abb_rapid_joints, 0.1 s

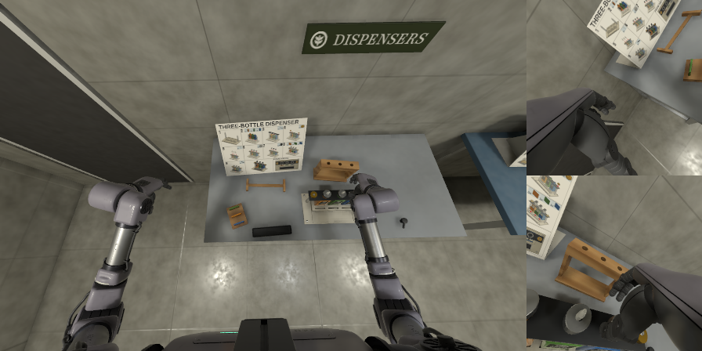R joints -9 23 106 7 -62 27, 441 -409 160, 0 0 -100, 95 -30 0, 46, tips 15 16 124, 23 76 126, 5 76 125, -11 40 66, -27 38 59. L joints -6 35 122 29 -89 -2, 395 407 241, -22 23 -95, -92 26 28, 96, tips 15 12 123, 26 -105 124, 5 -106 125, -16 -106 122, -40 -102 103. Torso joints 729. Base. Camera 216 -1 917, 36 -1 -93, -3 -100 0
T_ROB_R: MoveAbsJ [-8.9,22.9,106.1,6.8,-62.2,26.9], vmax, fine, tool0;
T_ROB_R: g_MoveTo 45.6;
T_ROB_R: Set_thumb [14.6,15.7,124.5];
T_ROB_R: Set_index [23.1,76.2,125.5];
T_ROB_R: Set_middle [5.0,76.3,125.3];
T_ROB_R: Set_ring [-11.3,40.3,66.0];
T_ROB_R: Set_little [-27.1,37.9,59.2];
T_ROB_L: MoveAbsJ [-6.4,35.1,121.6,29.1,-88.5,-2.5], vmax, fine, tool0;
T_ROB_L: g_MoveTo 96.0;
T_ROB_L: Set_thumb [15.0,12.0,123.1];
T_ROB_L: Set_index [25.9,-105.4,124.4];
T_ROB_L: Set_middle [5.0,-106.2,125.3];
T_ROB_L: Set_ring [-16.1,-106.4,121.7];
T_ROB_L: Set_little [-39.7,-102.0,103.2];
Set_torso [729.3];
Set_base [0.0,0.0,0.0];

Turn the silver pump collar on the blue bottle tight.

T_ROB_R: MoveAbsJ [-13.6,31.6,107.9,21.1,-55.7,16.1], vmax, fine, tool0;
T_ROB_R: g_MoveTo 43.0;
T_ROB_R: Set_thumb [16.6,17.7,124.5];
T_ROB_R: Set_index [23.2,76.2,125.6];
T_ROB_R: Set_middle [5.0,75.7,125.2];
T_ROB_R: Set_ring [-11.3,40.3,66.1];
T_ROB_R: Set_little [-27.2,37.8,59.3];
T_ROB_L: MoveAbsJ [-6.3,35.1,121.5,29.3,-88.5,-2.5], vmax, fine, tool0;
